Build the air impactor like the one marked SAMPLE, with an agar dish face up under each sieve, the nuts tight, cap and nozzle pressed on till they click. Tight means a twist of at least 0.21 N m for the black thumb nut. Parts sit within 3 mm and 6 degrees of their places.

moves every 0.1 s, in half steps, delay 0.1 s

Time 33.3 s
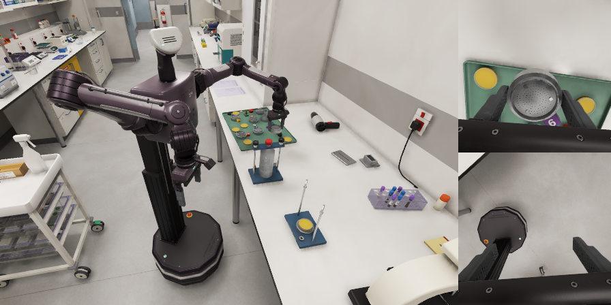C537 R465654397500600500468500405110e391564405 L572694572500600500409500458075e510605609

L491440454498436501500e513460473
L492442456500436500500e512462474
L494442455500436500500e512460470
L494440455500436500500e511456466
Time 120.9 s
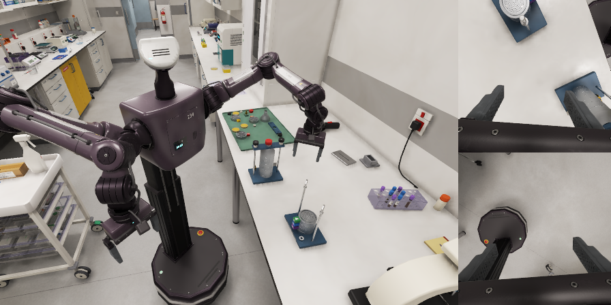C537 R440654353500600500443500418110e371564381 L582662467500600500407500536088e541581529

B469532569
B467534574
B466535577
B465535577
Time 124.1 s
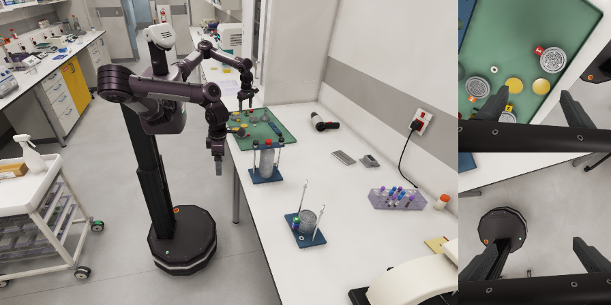C537 R488654435500600500501500400110e416564418 L524686618500600500430500428074e460594648

L459578522500440500500e478546526
L457576523500440500500e479552523
L460574524500444500500e474550523
L463566521499456498500e475544518
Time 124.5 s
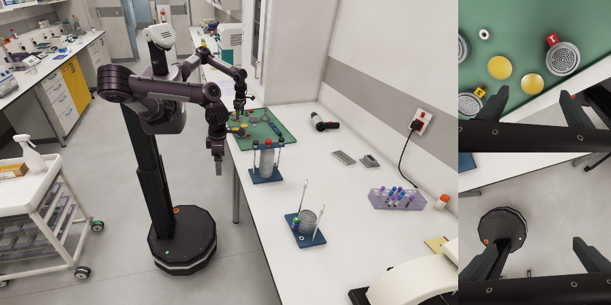C537 R488654435500600500501500400110e417564418 L515703623500600501468501405074e454605653

L468554517499468498500e481536512
L479536512500482500500e491524505
L488522507e495516504
L493510503500498500500
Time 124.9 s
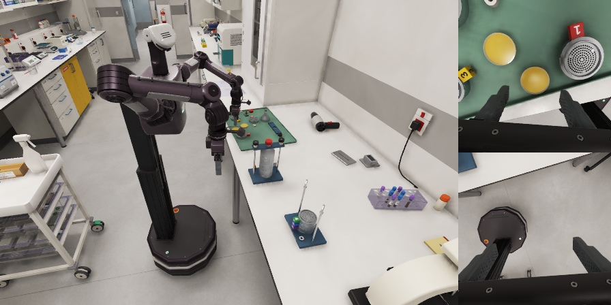C537 R488654436500600500501500400110e416564418 L511712626500600500484500401074e451610655

hold
hold
hold
L497506499
L497516499
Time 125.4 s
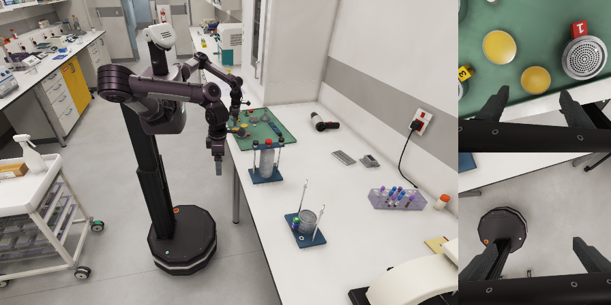C537 R488654435500600500501500400110e417564418 L510713626500600500484500401074e451612655

L499530498
Re506500500 L499540496e513520495
L499544496
L497540499
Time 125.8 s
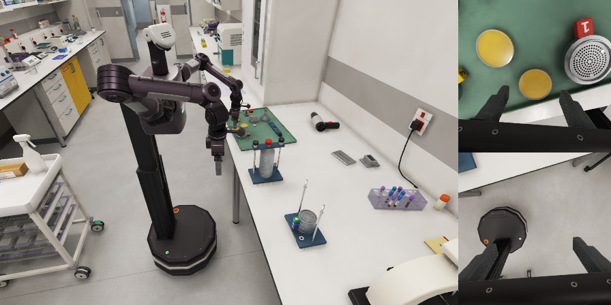C537 R488654435500600500501500400110e417564418 L510721626500600500484500401074e453615654

L498528501
L498518501
hold
L497500499
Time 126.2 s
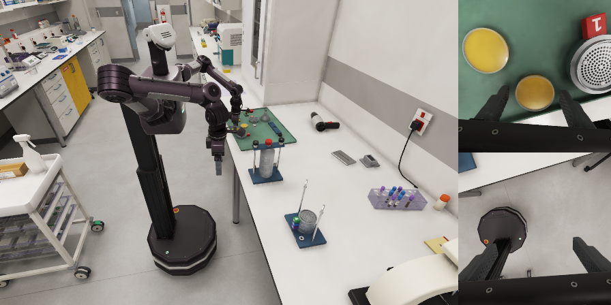C537 R488654435500600500501500400110e417564418 L510727626500600500484500401074e455617653

L497498499499500498479
hold
hold
hold
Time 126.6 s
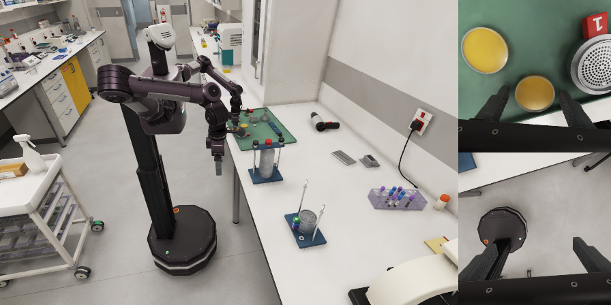C537 R488654435500600500501500400110e417564418 L510727626501600500484500401074e454617654

hold
hold
hold
L497490499
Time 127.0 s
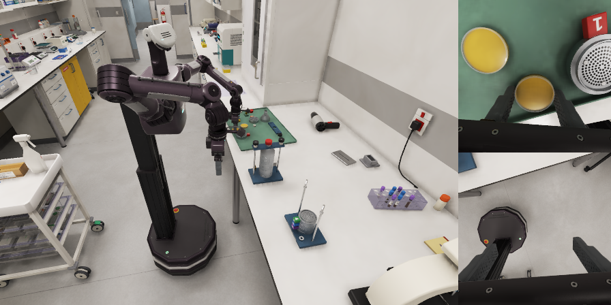C537 R488654435500600500501500400110e417564418 L510727626501600500484500401057e454617654

L497478499
L500458500
L501440497
L508424493501498502500
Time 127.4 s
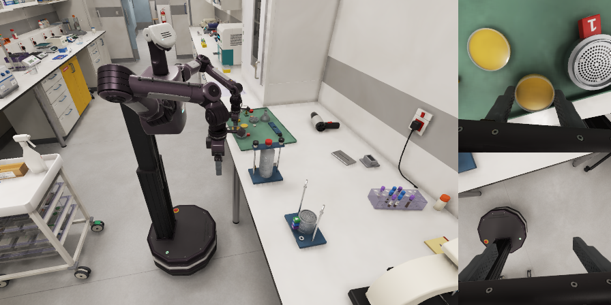C537 R488654435500600500501500400110e417564418 L511720626501600500484500401056e451615655

L518412487501496502500
L529410480501494502500e522470490
L536412476500494500500e530468484
L541412474500494500500e535462480
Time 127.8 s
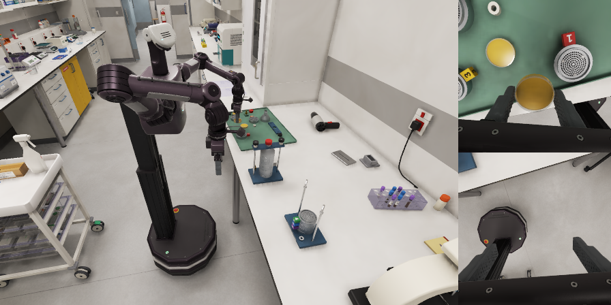C537 R488654435500600500501500400110e417564418 L516702623500600500488500401056e454609654

L541412472500494500500e541448472
L541412472500494500500e540434465
L539412474500492500500e535432463
L538414477500492500500e533432457
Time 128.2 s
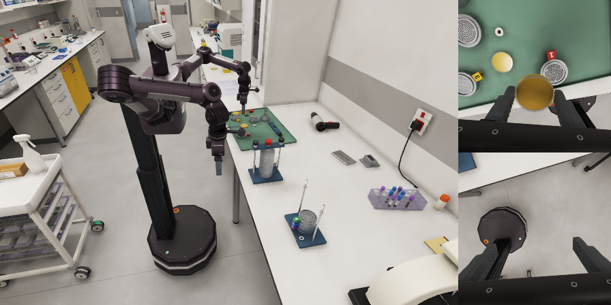C537 R488654435500600500501500400110e417564418 L525682617500600500493500400056e461596647

L538418477500494500500e532436454
L533428479500496500500e526446456
L527440481500496500500e521454460
L518458487e516466468
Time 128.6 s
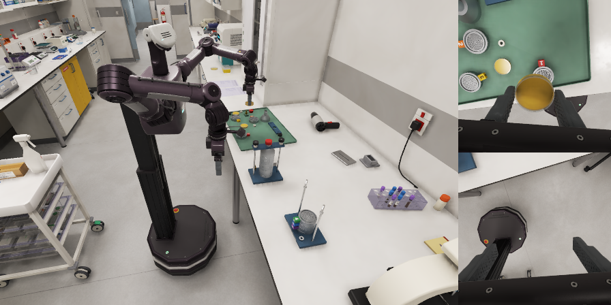C537 R488654435500600500501500400110e416564418 L533667612500600500497500400056e465586640

L510474494e510476477
L502488499
hold
hold
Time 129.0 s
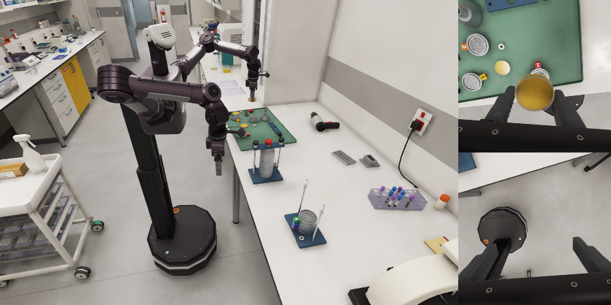C537 R488654435500600500501500400110e416564418 L536661610500600500498500400056e466580636

hold
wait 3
L496500501
hold
hold
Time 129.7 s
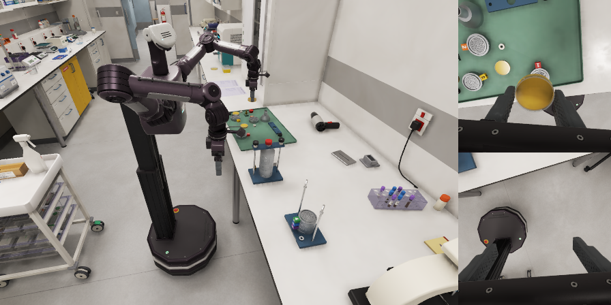C537 R488654435500600500501500400110e416564418 L536661610500600500498500400056e466580636

hold
B501499497
B504495490
B509489479
B514482467
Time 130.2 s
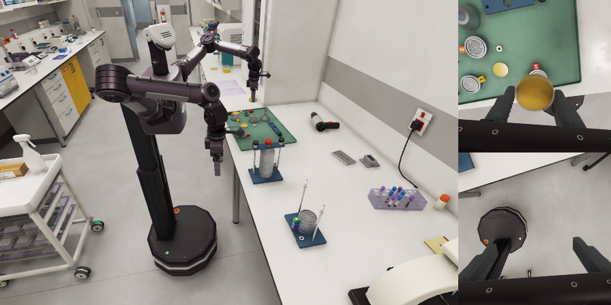C537 R486654432500600500498500400110e415564415 L540661605500600499495499400056e472580632

B518477456
B521472447
B524468440
B526464434
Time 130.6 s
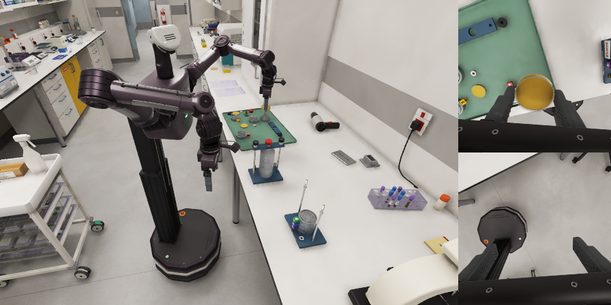C537 R480654407499600500483500402110e406564403 L560661570500600500479500402056e496580608

B527462428
B528460424
B529459423
B530459424
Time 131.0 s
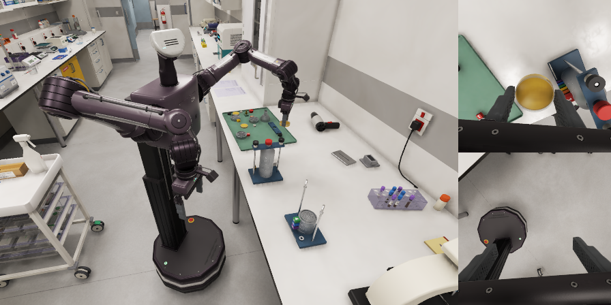C537 R465654380500600500463500407110e394564392 L575661524500600500460500408056e517580579

B529460426
B527462429
B525465434
B523469441
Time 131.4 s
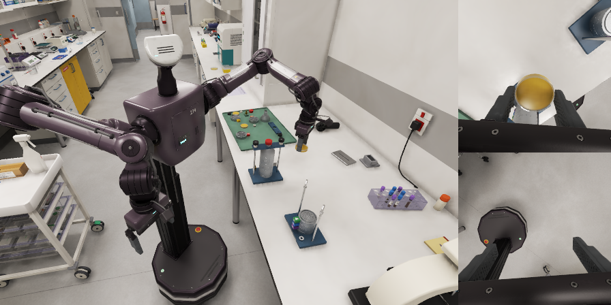C537 R439654349500600501442500419110e370564379 L581661462500600500439500421056e541580524

B520474450
L500500506 B516479459
B512484470
B508490481
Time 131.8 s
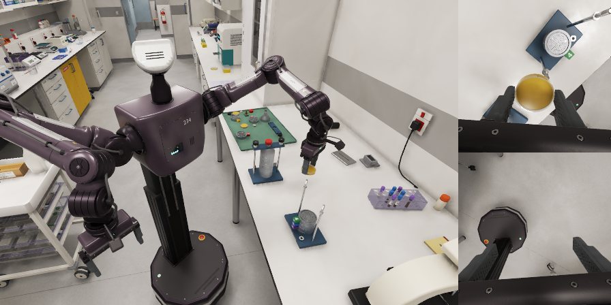C537 R422654337500600501432501427110e358564375 L578661430500600500429500430056e546580497

B503496492
hold
hold
hold
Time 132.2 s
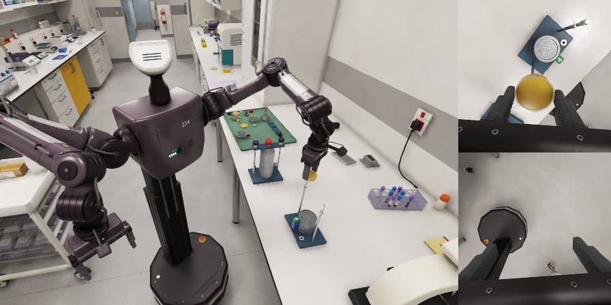C537 R420654336500600500431500428110e357564375 L578661427500600500428500431056e547580494

hold
hold
L499498487
L500500478
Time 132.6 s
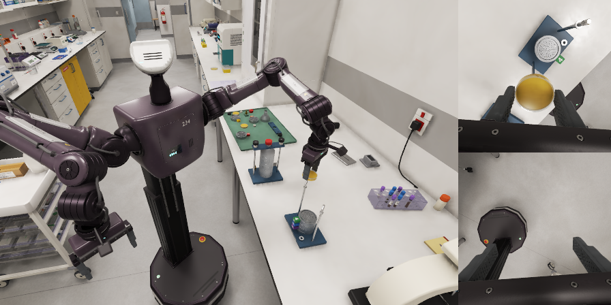C537 R421654336500600500431500428110e358564374 L578661427500600500428500431056e547580494

L505506462
L508516448
L507534446
L507550457
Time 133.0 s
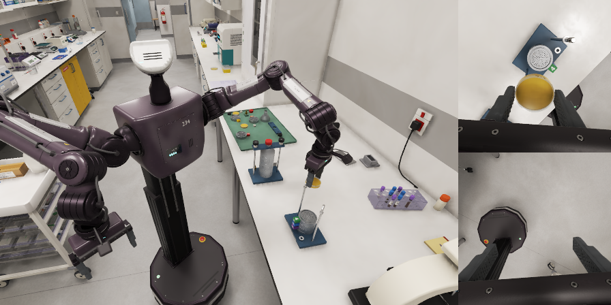C537 R421654336500600500431500428110e357564374 L580664417500600500428500431056e547581484

L504572477
L500588496e513538482
L500596504
L500594504e517558489
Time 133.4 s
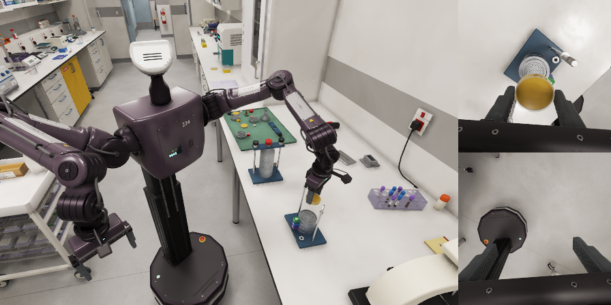C537 R421654336500600500431500428110e357564375 L580684412500600500428500431056e550590477

L500582504e515556490
L499566503e510546494
L498542501e507536495
L497524503e504526494
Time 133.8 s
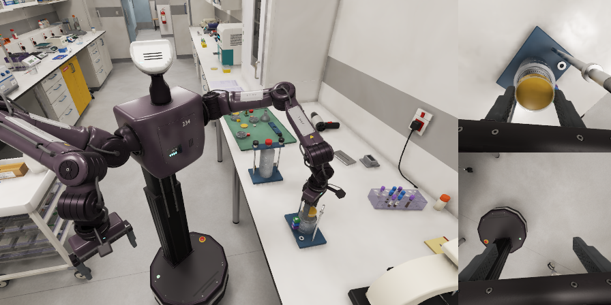C537 R421654336500600500431500428110e357564374 L581698412500600500428500431056e552599476

L497510503
hold
hold
hold
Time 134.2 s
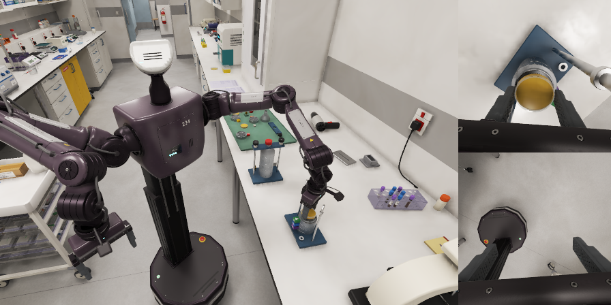C537 R420654336500600500431500428110e357564374 L580700412500600500428500431056e553602476

L501502502
L501506502
L499512503
L499514503
L499512503
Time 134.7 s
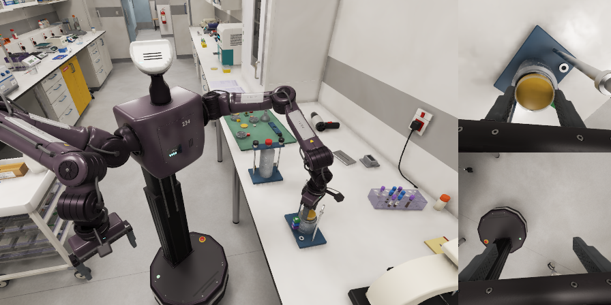C537 R421654336500600500431500428110e357564374 L581703412500600500428500431056e553603475

L499510503
hold
L499500503
hold
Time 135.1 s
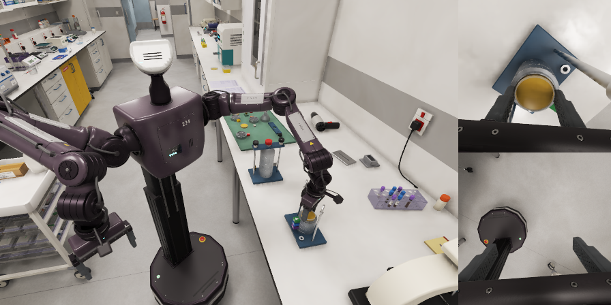C537 R420654336500600500431500428110e357564374 L581704412500600500428500431056e553604475

hold
L499500503500500500512
hold
hold
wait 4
